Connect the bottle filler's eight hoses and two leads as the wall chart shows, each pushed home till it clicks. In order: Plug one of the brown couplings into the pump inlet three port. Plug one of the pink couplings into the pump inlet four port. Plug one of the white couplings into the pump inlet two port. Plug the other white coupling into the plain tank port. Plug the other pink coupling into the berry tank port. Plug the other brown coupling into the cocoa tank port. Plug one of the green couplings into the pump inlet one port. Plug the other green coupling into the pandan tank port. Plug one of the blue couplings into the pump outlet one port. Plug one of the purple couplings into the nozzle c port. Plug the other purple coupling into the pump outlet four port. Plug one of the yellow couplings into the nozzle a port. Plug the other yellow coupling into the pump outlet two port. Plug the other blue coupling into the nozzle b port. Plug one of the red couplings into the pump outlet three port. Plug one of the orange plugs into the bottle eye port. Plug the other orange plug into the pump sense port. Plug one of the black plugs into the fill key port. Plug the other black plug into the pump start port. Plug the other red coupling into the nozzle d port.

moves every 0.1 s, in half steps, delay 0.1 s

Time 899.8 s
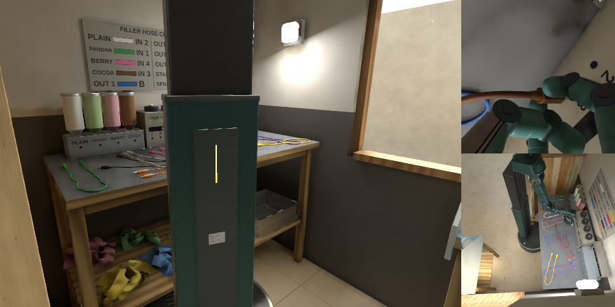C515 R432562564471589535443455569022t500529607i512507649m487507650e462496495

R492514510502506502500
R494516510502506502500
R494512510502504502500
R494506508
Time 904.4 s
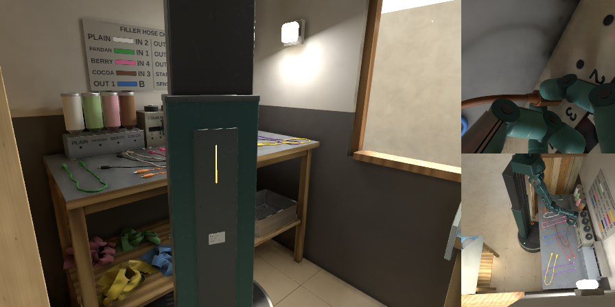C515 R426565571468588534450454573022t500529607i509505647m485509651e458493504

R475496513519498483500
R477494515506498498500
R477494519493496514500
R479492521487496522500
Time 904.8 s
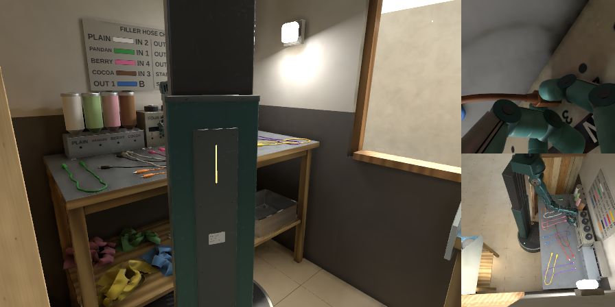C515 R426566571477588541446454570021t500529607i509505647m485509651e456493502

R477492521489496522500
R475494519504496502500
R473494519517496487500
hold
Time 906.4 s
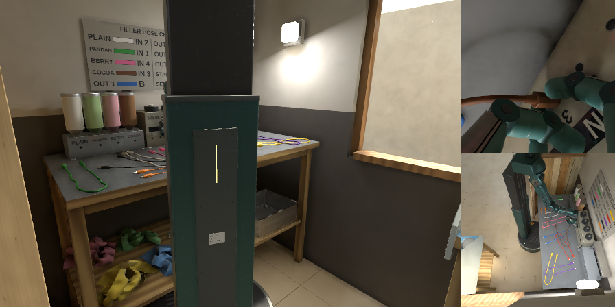C515 R426565570471588538447452570033t500529607i516509645m477513651e458494501

Ri505503504m501500501
Ri500500506m506497503
Ri496498505m508495502
Ri497498504
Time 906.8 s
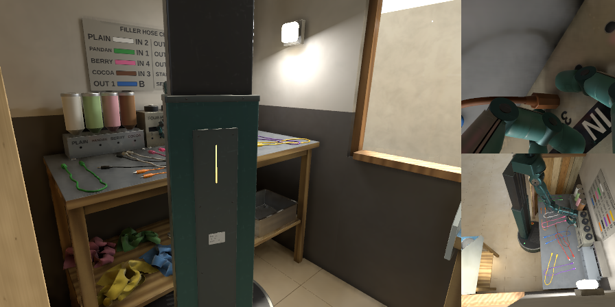C515 R426565570472588538447453570040t500529607i523513650m475515652e458494501

hold
hold
Rm502499500
Rm504498500
R500498498m505497500
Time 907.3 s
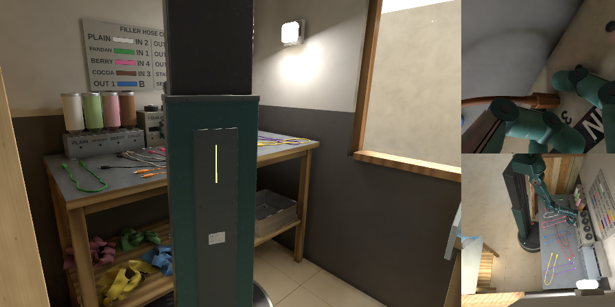C515 R426565570472588538447453570035t500529607i520512652m478512652e458494501

R505484486506498504500
R509472470510496508500m505497499
R504474444506492504500m505497498
R497486422498486498500m502499497
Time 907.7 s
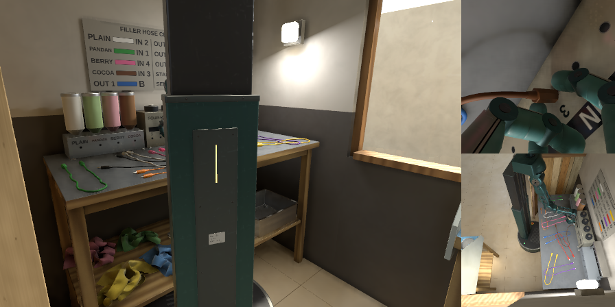C515 R426562567468586541447449568033t500529607i520512652m481511653e461496495

R487498413492482494500m498501499
R485506417488482490500m496502501
R486508433490486490500
R492506456492492494500
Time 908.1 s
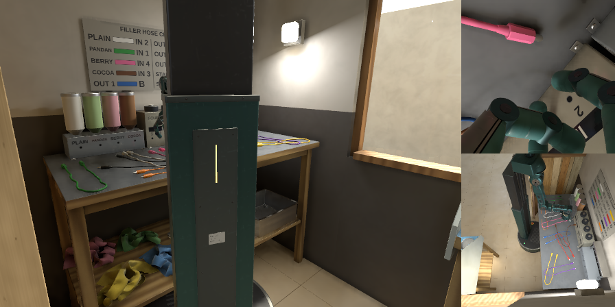C515 R425561549468589533438454563032t500529607i520512652m482510651e463499484

R497504478496496498500
hold
R500500500
hold
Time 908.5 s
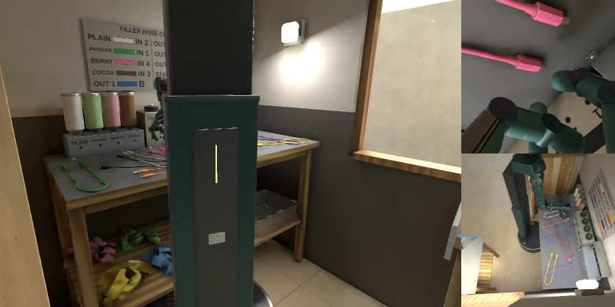C515 R423562543469591529434458562033t500529607i520512652m480511652e464500481

R500502500500498500500
R506516494500492500500
R512532488500486500500
R512540490498486500500
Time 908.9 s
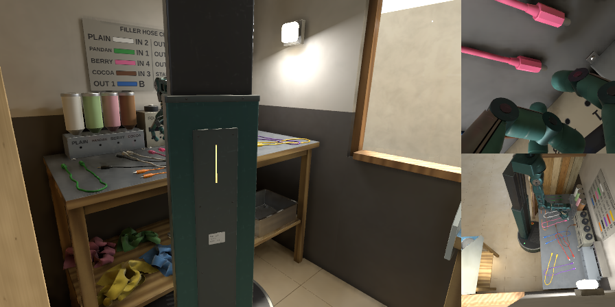C515 R424563543468591528432458560033t500529607i520512652m480511652e464500481

R508540494500490500500
R502536496
R500528498
R500516500
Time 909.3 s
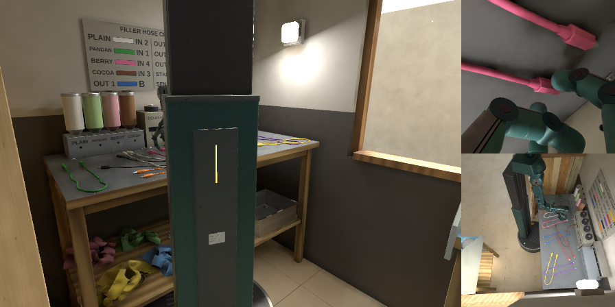C515 R426572541466591526428458555033t500529607i520512652m480511652e465500480

hold
hold
hold
Ri491495500m509495500
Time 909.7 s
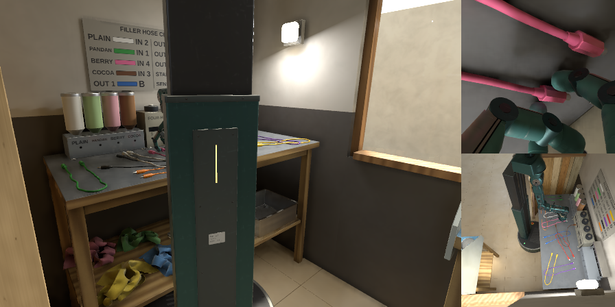C515 R426574541466591526428458555033t500529607i520512652m480511652e465500480

Ri478487488m522487488
Ri477487486m523487486
Ri477487484m522487484
Ri478487484m522487484
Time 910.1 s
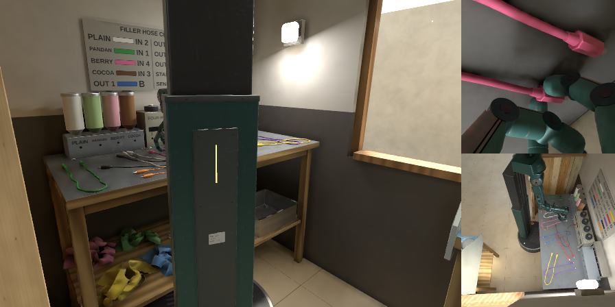C515 R426574541466591526428458555022t500529607i513507650m488507650e465500480

hold
hold
hold
hold
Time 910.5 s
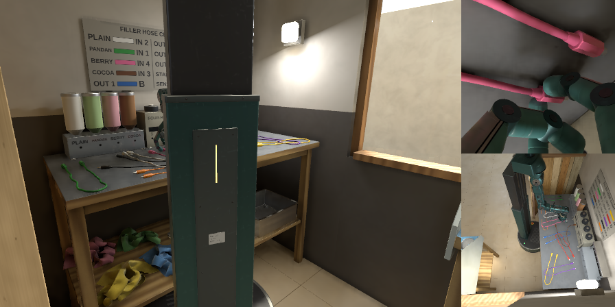C515 R426574541466591526428458555022t500529607i513507650m488507650e465500480

R500474500500500502500
R500450502502500504500
R508434508506502506500
R517428519510504510500
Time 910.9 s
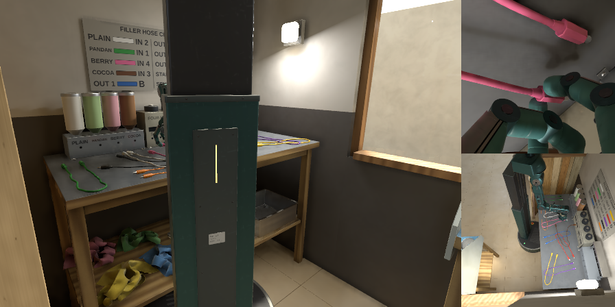C515 R426567541465590527429456555022t500529607i513507650m488507650e466500479

R531430539513510517500
R544444558513516519500
R553468574510518510500
R555494584502520502500
